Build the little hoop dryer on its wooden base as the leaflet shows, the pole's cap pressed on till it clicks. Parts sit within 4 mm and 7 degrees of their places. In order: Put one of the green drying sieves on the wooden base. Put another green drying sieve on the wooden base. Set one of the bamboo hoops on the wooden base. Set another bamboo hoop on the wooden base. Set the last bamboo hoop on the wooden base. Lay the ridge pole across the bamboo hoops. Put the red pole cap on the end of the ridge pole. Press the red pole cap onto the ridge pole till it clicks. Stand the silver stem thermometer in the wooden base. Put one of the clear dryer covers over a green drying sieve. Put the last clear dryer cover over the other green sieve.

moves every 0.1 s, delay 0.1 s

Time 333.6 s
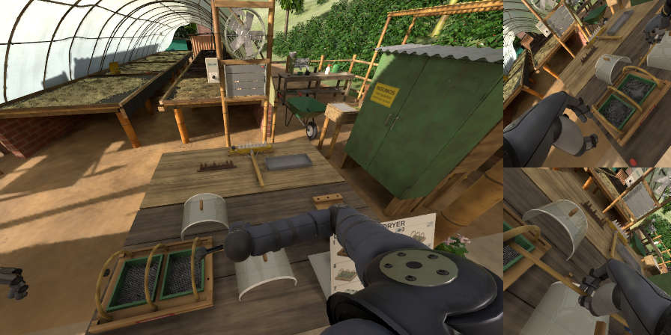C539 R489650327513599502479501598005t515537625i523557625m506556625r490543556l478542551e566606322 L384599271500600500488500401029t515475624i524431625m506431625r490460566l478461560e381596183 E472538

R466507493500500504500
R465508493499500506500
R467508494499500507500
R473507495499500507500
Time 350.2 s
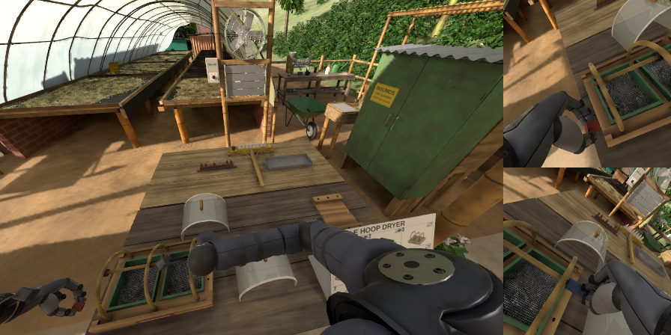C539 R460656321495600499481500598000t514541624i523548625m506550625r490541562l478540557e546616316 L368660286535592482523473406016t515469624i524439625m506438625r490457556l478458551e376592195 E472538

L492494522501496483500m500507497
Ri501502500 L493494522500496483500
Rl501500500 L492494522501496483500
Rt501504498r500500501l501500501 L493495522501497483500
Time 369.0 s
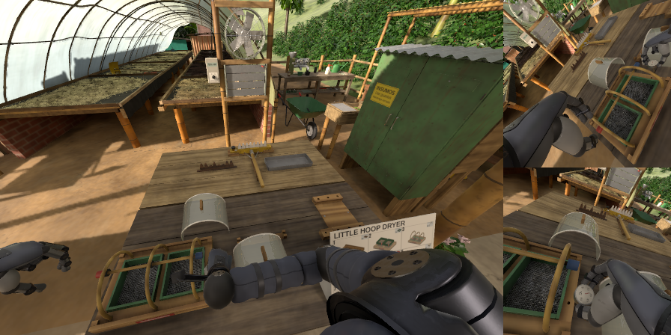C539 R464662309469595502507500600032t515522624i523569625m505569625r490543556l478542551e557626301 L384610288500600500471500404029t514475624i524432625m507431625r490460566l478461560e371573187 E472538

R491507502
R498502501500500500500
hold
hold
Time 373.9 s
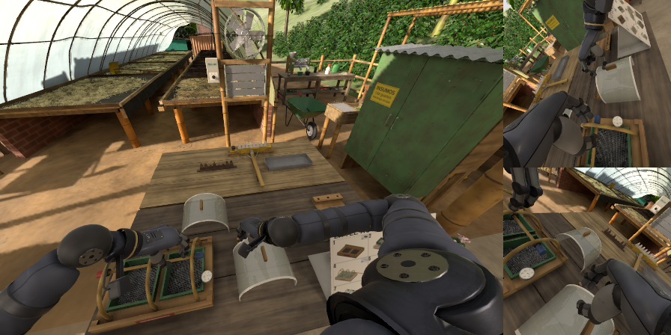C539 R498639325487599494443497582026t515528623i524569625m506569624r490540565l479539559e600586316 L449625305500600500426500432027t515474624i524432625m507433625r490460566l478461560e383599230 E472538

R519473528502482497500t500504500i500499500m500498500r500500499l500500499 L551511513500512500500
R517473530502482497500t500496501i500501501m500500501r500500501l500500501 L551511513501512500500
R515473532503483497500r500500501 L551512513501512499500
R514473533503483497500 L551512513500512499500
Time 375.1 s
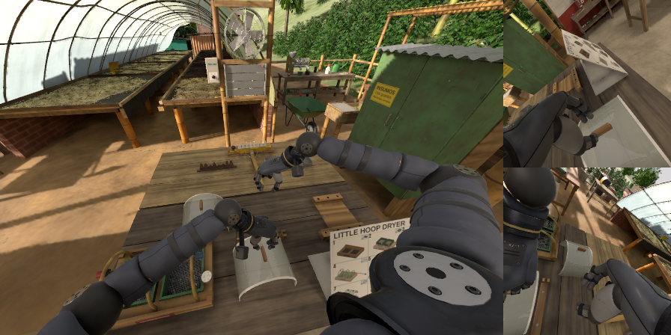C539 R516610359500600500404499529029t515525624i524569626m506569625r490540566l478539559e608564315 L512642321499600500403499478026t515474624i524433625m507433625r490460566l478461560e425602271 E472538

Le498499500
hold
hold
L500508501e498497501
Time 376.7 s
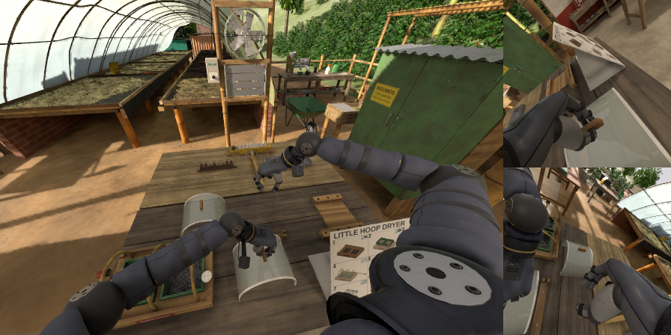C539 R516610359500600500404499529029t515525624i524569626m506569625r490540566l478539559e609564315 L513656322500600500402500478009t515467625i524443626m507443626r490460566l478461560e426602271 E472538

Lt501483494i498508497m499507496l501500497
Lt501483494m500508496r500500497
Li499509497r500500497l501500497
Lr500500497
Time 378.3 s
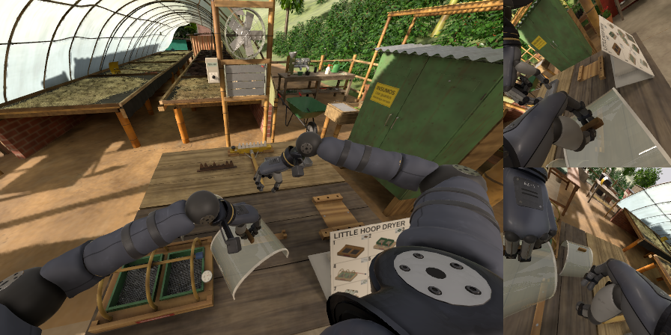C539 R516610359499600500404499529029t515525624i524569626m506569625r490540566l478539559e609564315 L497619321501600501419502441007t515465624i524443625m507443625r490458556l478459551e406585271 E472538

L472473481500482500500e480495487
L469483474500481500500
L467492469500481499500
L464497473500482500500
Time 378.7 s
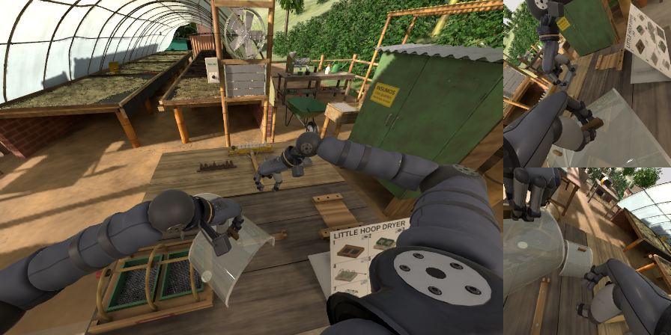C539 R516610359499600500404499529029t515525624i524569626m506569625r490540566l478539559e609564315 L485607313501600502439503421007t515465624i524443625m507443625r490458556l478459551e397582265 E472538

L461500484499482500500
L458501498499481500500
L456501511500481500500
L454501519500482500500
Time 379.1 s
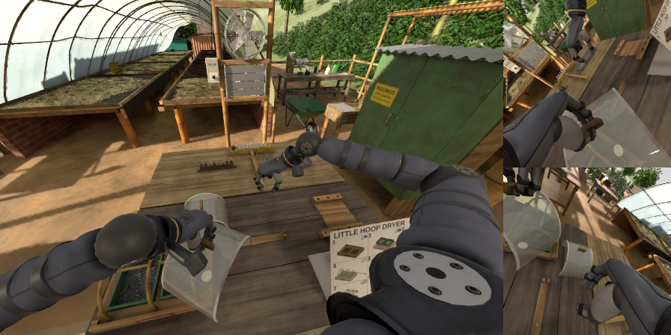C539 R516610359499600500404499529029t515525624i524569626m506569625r490540566l478539559e609564315 L468606306502600503464503407007t515465624i524443625m507443625r490458556l478459551e386583253 E472538

L453502522500482500500
L456508519501482501500
L462517513501481501500
L469528507501482500500
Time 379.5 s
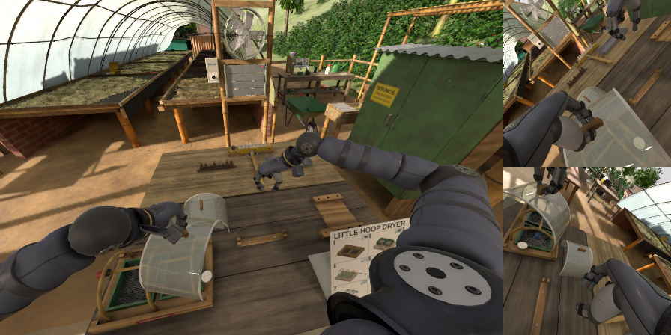C539 R516610359499600500404499529029t515525624i524569626m506569625r490540566l478539559e609564315 L448608315501600504491504400007t515465624i524443625m507443625r490458556l478459551e381583244 E472538

L475537502500483500500e498515483
L482536500500487501500e500514487
L491529499501493501500e502512491
L498518499501497500500
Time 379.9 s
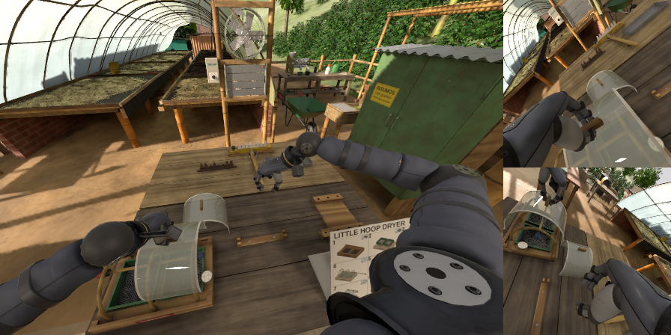C539 R516610359500600500404499529029t515525624i524569626m506569625r490540566l478539559e609564315 L437622317500600504516504401007t515465624i524443625m507443625r490458556l478459551e380588238 E472538

L500507499
hold
L500499500
hold
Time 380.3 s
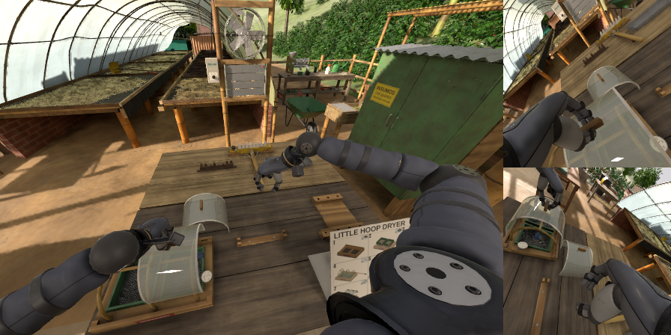C539 R516610359500600500404500529029t515525624i524569626m506569625r490540566l478539559e609564315 L436627316500600505518505402007t515465624i524443625m507443625r490458556l478459551e380591236 E472538

hold
L499508499
L497518498
L496524498501499499500
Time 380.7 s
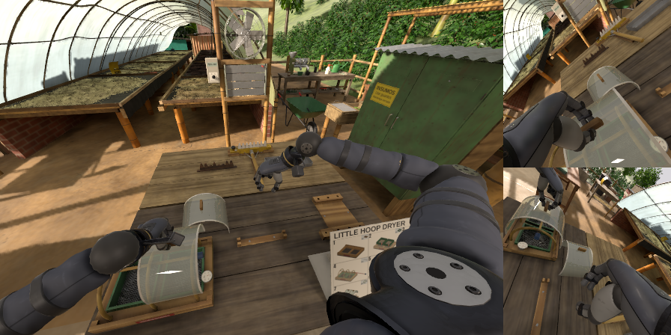C539 R516610359500600500404499529029t515525624i524569626m506569625r490540566l478539559e609564315 L436628317499600505518505402007t515465624i524443625m507443625r490458556l478459551e380591235 E472538

L497524498
L498521498
L499517499501500500500
L500514499
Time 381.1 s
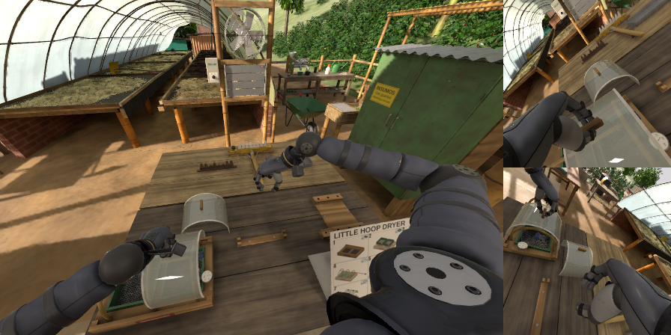C539 R516610359500600500404500529029t515525624i524569626m506569625r490540566l478539559e609564315 L434638316500600506519506402007t515465624i524443625m507443625r490458556l478459551e381596231 E472538

L501511499
L501507497
L501503496
L500503499498500499500
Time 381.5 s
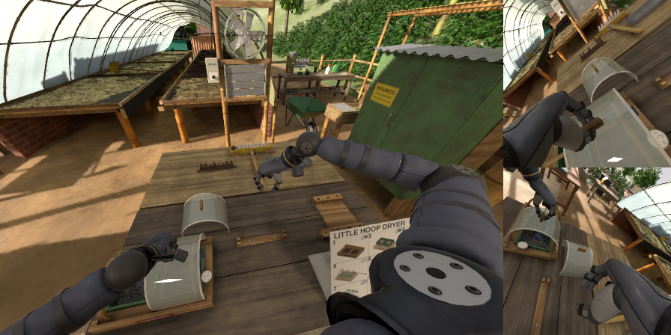C539 R516610359500600500404500529029t515525624i524569626m506569625r490540566l478539559e609564315 L434643315500600506519506402007t515465624i524443625m507443625r490458556l478459551e382598230 E472538

L499504503497500499500
L501504506497500500500
L503503505498500500500
L502501503
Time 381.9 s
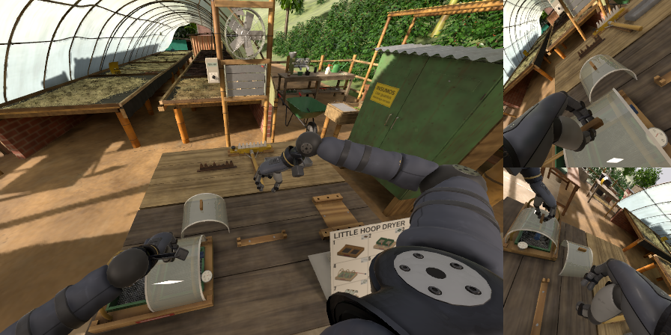C539 R516610359500600500404500529029t515525624i524569626m506569625r490540566l478539559e609564315 L435645316501600503519503402007t515465624i524443625m507443625r490458556l478459551e383598231 E472538

L501500501499500500500
hold
hold
L500501500t502487496i499506498m499506498l500499500
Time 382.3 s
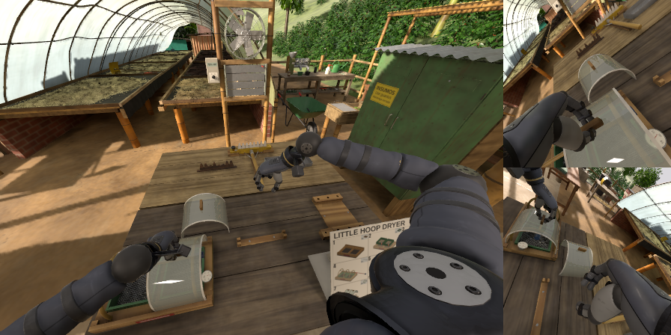C539 R516610359500600500404499529029t515525624i524569626m506569625r490540566l478539559e609564315 L435646317501600501519501402007t515465624i524443625m507443625r490458556l478459551e383598233 E472538

Lt501496499i500502499m500502499
Lt500501500i500499500m500499500l500501500
Lt500502500i500498500m500498500l500501500
Lt500503500i500497500m500497500
Lt500504500i500496500m500496500
Lt500505500i500494500m500494500r500500503l501500503
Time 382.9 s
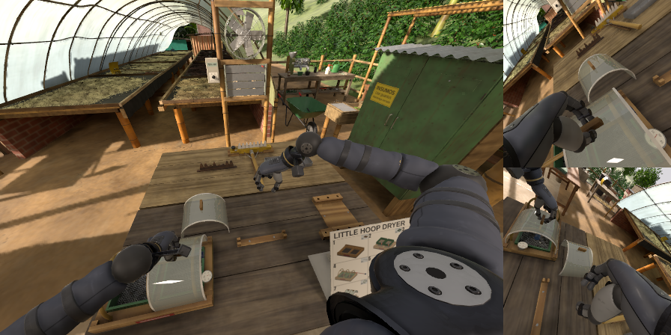C539 R516610359500600500404499529029t515525624i524569626m506569625r490540566l478539559e609564315 L435646317501600501519501402012t515468624i524441625m507440625r490458556l478459551e383599233 E472538

Lt500503500r500501504l501501503
Lr500502507l501501506
Lm499499500
L499498500r500499503l500500504
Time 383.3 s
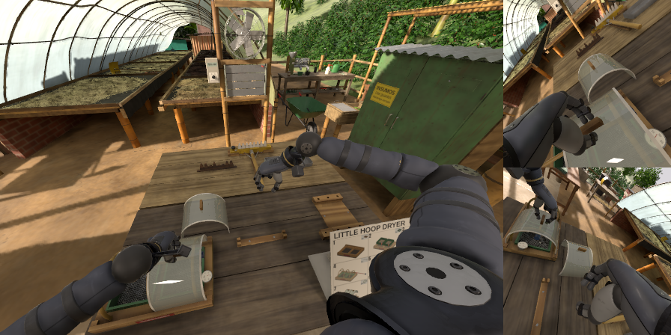C539 R516610359500600500404499529029t515525624i524569626m506569625r490540566l478539559e609564315 L435646317501600501519501402022t515472624i524435625m507435625r490459561l478460555e383599233 E472538

L499489500r500500502e496493502
L500478499t500503500i500497500m500497500r500500502e494488504
L499470498500503500500l501500501
L493467496500506500500
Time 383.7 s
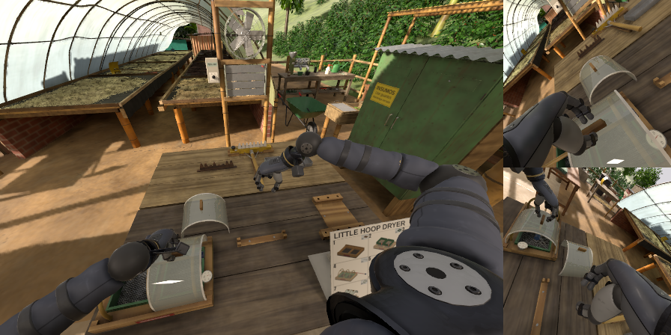C539 R516610359500600500404499529029t515525624i524569626m506569625r490540566l478539559e609564315 L435641317501600502519501402024t515472624i524434625m506434625r490459565l478460559e382596233 E472538

L479471488499508500500
L465476480499510500500
L457480476500511500500
L455481475500511500500
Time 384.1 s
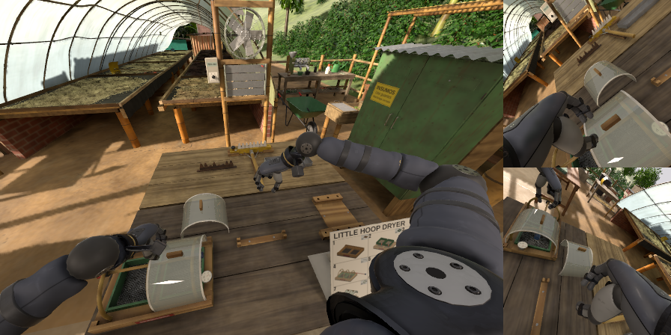C539 R516610359499600500404499529029t515525624i524569626m506569625r490540566l478539559e608564315 L426629312501600501508501400028t515475624i524432625m506431625r490459566l479461559e375587225 E472538

L457481475500511500500
L458481476500510500500
L457481476499510500500
L457481476499511500500
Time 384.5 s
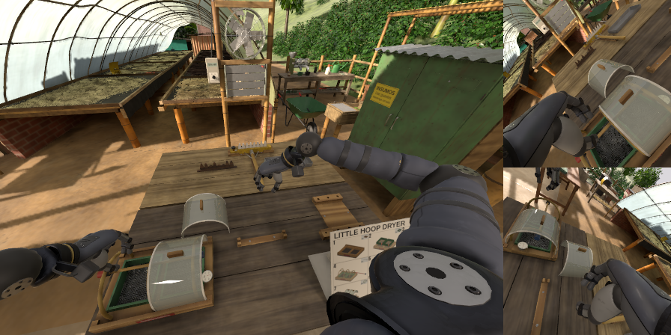C539 R516610359499600500404499529029t515525624i524569626m506569625r490540566l478539559e609564315 L408620301501600501491501400028t515475624i524432625m506431625r490459566l479461559e369575205 E472538

L459482476499511500500
L462483478500510501500
L470487483500508501500
L480491489500505500500
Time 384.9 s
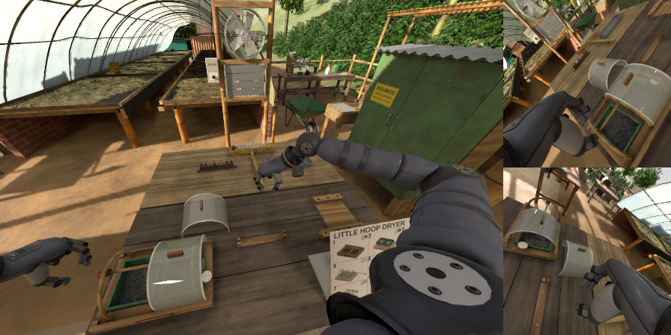C539 R516610359499600500404499529029t515525624i524569626m506569625r490540566l478539559e609564315 L390612291500600500476500403028t515475624i524432625m506431625r490459566l479461559e369565190 E472538

L490496495
L497499499499501500500
hold
hold
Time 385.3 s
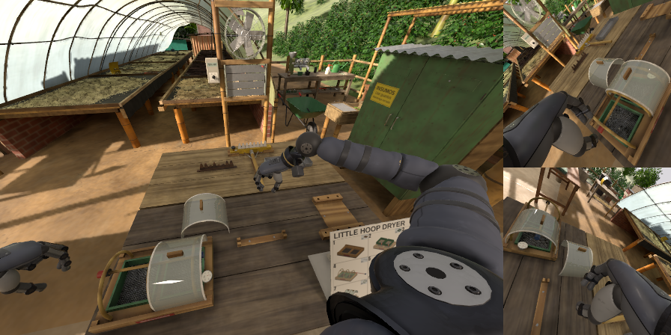C539 R516610359500600500404499529029t515525624i524569626m506569625r490540566l478539559e609564315 L384610288500600500471500404028t515475624i524432625m506431625r490459566l479461559e369564186 E472538

B500500501
B500500507
B500500519
R499500500 L500500499 B500500533
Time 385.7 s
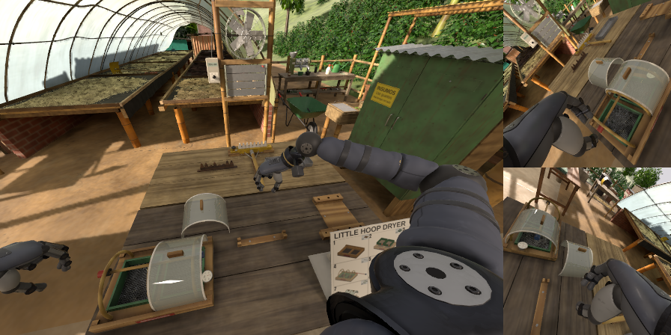C539 R516610359499600500404499529029t515525624i524569626m506569625r490540566l478539559e609564315 L384610288500600500471500404028t515475624i524432625m506431625r490459566l479461559e369564187 E472538

B500500545
L498501498 B500500555
R498499499 B500500564
L499500498 B500500570
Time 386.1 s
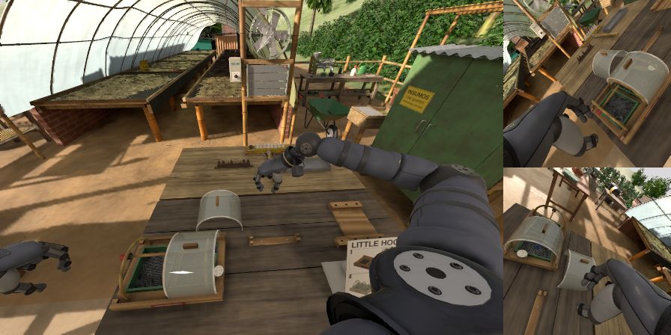C539 R516610359499600500404499529029t515525624i524569626m506569625r490540566l478539559e609564315 L384610288500600500471500404028t515475624i524432625m506431625r490459566l479461559e369564186 E472538

B500500574
B500500575
B500500574
B500500569
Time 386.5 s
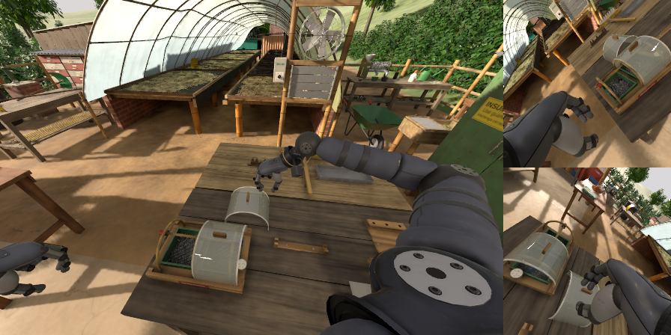C539 R516610359500600500404500529029t515525624i524569626m506569625r490540566l478539559e609564315 L384610287500600500471500404028t515475624i524432625m506431625r490459566l479461559e369563186 E472538

B500500563
B500500555
B500500544
L501499501 B500500532
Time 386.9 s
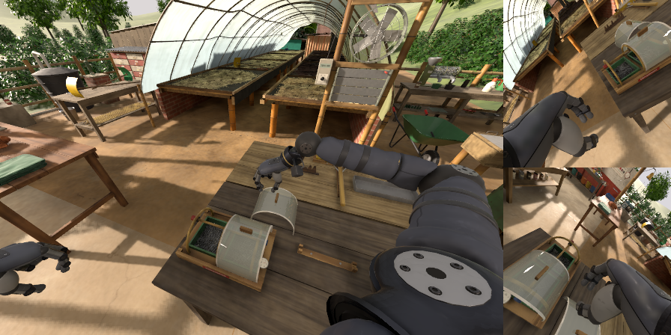C539 R516610359500600500404500529029t515525624i524569626m506569625r490540566l478539559e609564315 L384610288500600500471500404028t515475624i524432625m506431625r490459566l479461559e370563186 E472538

B500500519
R502500500 L502500502
hold
hold
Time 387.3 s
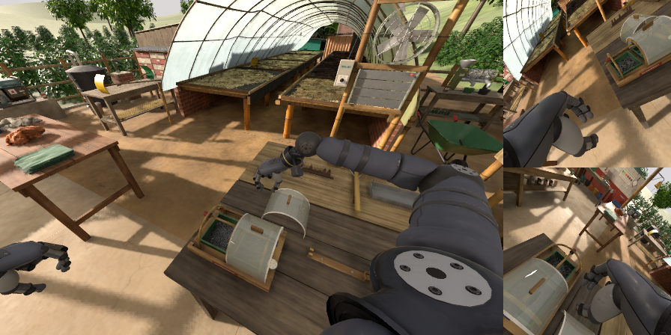C539 R516610359500600500404500529029t515525624i524569626m506569625r490540566l478539559e609564315 L384610288500600500471500404028t515475624i524432625m506431625r490459566l479461559e369564186 E472538

hold
R500500500
hold
hold
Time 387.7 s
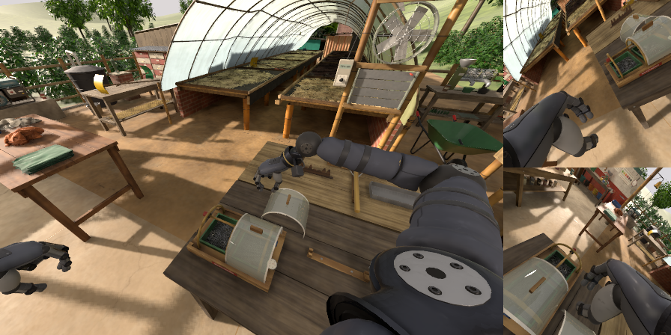C539 R516610359499600500404499529029t515525624i524569626m506569625r490540566l478539559e609564315 L384610288500600500471500404028t515475624i524432625m506431625r490459566l479461559e369564186 E472538

hold
hold
R500504500e500504500 L500504500e500504500
R500511500e500511500 L500511500e500511500
R500517500e500518500 L500517500e500517500
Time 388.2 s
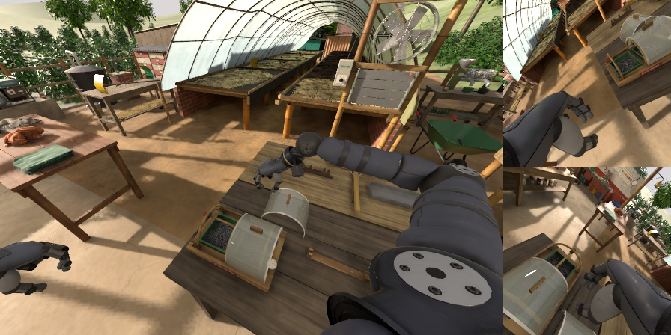C539 R516610359499600500404499529029t515525624i524569626m506569625r490540566l478539559e609564315 L384610288500600500471500404028t515475624i524432625m506431625r490459566l479461559e369564186 E472538

R500522500e500521500 L500522500e500521500
R500526500e500522500 L500526500e500523500
R500525500e500523500 L500526500e500523500
R500523500e500523500 L500524500e500523500
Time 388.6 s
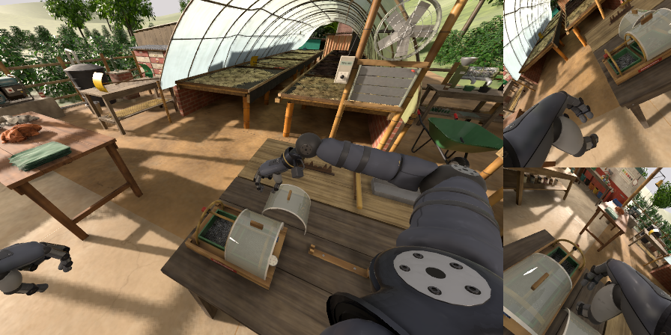C539 R516611359500600500404500529029t515525624i524569626m506569625r490540566l478539559e609564315 L384611288500600500471500404028t515475624i524432625m506431625r490459566l479461559e369564186 E472538

R500523500e500523500 L500523499e500523500
R500522500e500522500 L500522499e500522500
R500522500e500522500 L500522500e500522500
R500522500e500522500 L500522500e500522500
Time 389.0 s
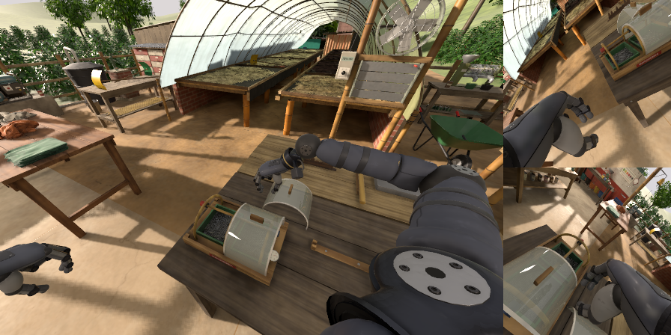C539 R516612359500600500404500529029t515525624i524569626m506569625r490540566l478539559e609564315 L384612288500600500471500404028t515475624i524432625m506431625r490459566l479461559e369564186 E472538

R500522499e500522500 L500522500e500522500
R500521499e500522500 L500521500e500522500
R500521500e500522500 L500521500e500523500
R500520500e500522500 L500520500e500522500
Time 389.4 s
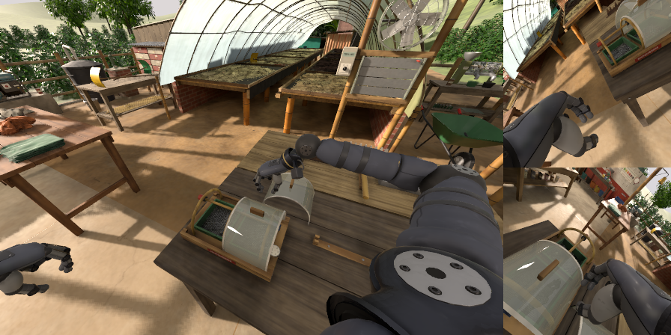C539 R516612359500600500404500529029t515525624i524569626m506569625r490540566l478539559e609564315 L384612288500600500471500404028t515475624i524432625m506431625r490459566l479461559e369564186 E472538

R500516500e500521500 L500516500e500520500
R500509500e500514500 L500509500e500514500
hold
hold
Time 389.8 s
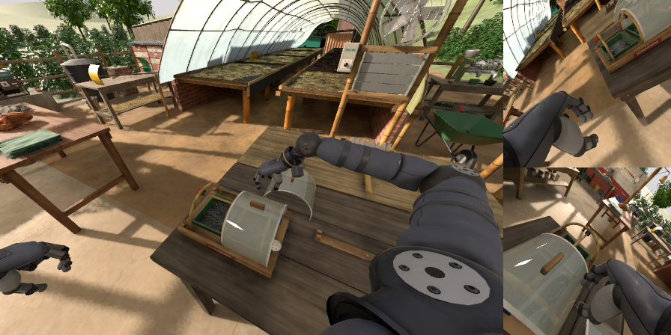C539 R516610359500600500404500529029t515525624i524569626m506569625r490540566l478539559e609564315 L384610288500600500471500404028t515475624i524432625m506431625r490459566l479461559e369564186 E472539

hold
hold
R509499508500501500500
R519497516500502500500t500501500i500499500m500499500
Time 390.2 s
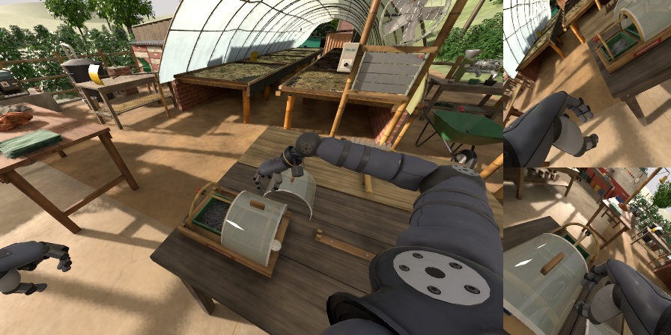C539 R516610359499600500404499529029t515525624i524569626m506569625r490540566l478539559e609564315 L384610288500600500471500404028t515475624i524432625m506431625r490459566l479461559e369564187 E472538

R529494525500503500500
R535493531500503500500i500498500
R539492534500503500500i500499500
R540492535500504500500i500499500
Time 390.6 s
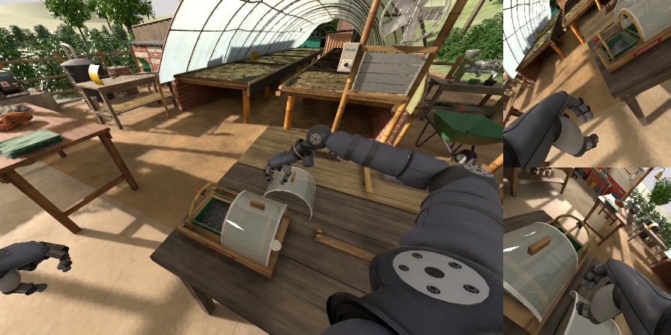C539 R527608369499600500405499532027t515526624i524568626m506568625r490540566l478539559e611562313 L384610288500600500471500404028t515475624i524432625m506431625r490459566l479461559e369564187 E472538

R539492534500504499500t500501500m500499500
R535494530500503499500
R522503519500502500500
R509511508
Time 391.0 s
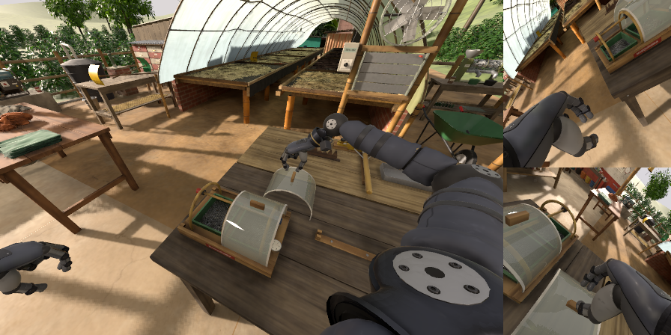C539 R544604383500600500407500537026t515527624i524567626m506567625r490540566l478539559e612562312 L384610288500600500471500404028t515475624i524432625m506431625r490459566l479461559e369564187 E472538

R503510502
hold
hold
hold
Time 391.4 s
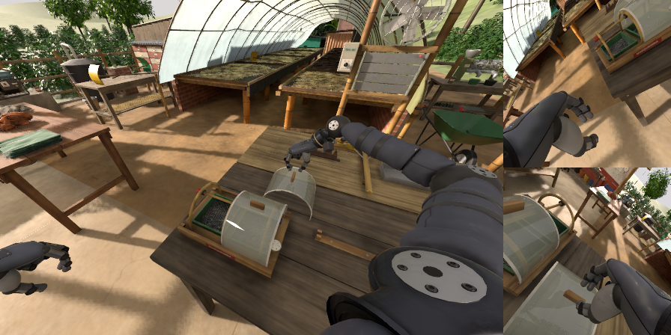C539 R547608385499600500407500538025t515527624i524567626m506567625r490540566l478539559e612562312 L384610288500600500471500404028t515475624i524432625m506431625r490459566l479461559e369564186 E472538

R499508500
R499515501
R499519501
R499518500t500503500i500494500m500496500
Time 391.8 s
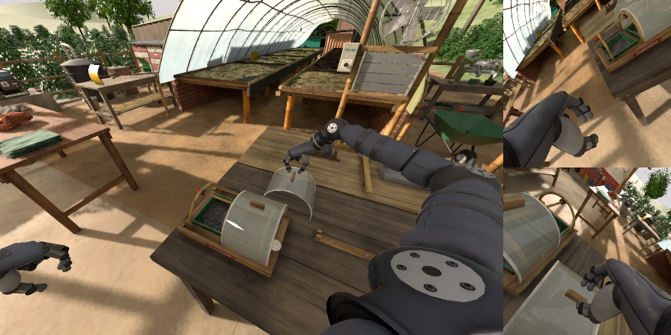C539 R546611386500600500407500538025t515527624i524567626m506567625r490540566l478539559e611563312 L384610288500600500471500404028t515475624i524432625m506431625r490459566l479461559e369564187 E472538

R500516500t500504500m500495500
R500514499t499504500i500493499m500495500
R500508500t499504500i500493499m500495500
Rt500504500i500494500m500495500
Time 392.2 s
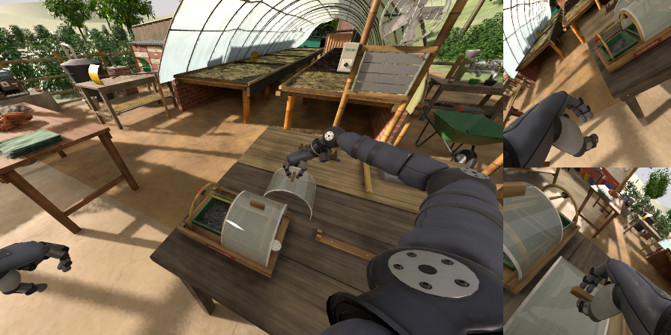C539 R546618386500600500408500538016t515530624i524561626m506562625r490540566l478539559e611564312 L384610288500600500471500404028t515475624i524432625m506431625r490459566l479461559e369564187 E472538

R500500500t500504500i500499500m500495500
Rt500499500i500502500m500495500
Rt500499500m500495500
Rt501507498i499495499m500497498
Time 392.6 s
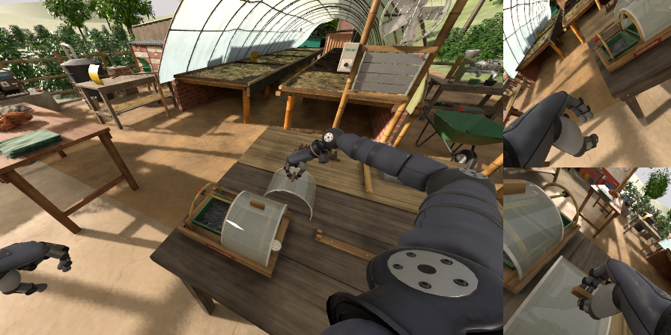C539 R546619386500600500407500538010t515532625i524558626m506557626r490540566l478539559e611565313 L384610288500600500471500404028t515475624i524432625m506431625r490459566l479461559e369564187 E472538

Rt502515496i499491498m500496497r500500497l501501498
Rt502521493i498490497m500494496
Rt502518494r500500497l501500497
Ri498491497m499492496r500500497l500500498
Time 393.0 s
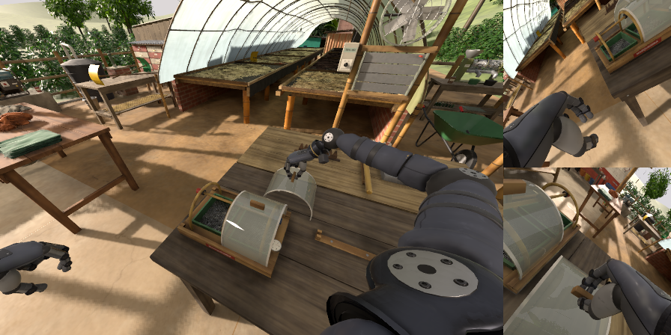C539 R546619386500600500407500538007t515534624i524556625m506556625r490540564l479540558e611565312 L384610288500600500471500404028t515475624i524432625m506431625r490459566l479461559e369564187 E472538

R500498500r500500497l500500498
R499489499r500500497l500500498
R498477499501502500500
R491465497501507500500r500501497l500501498
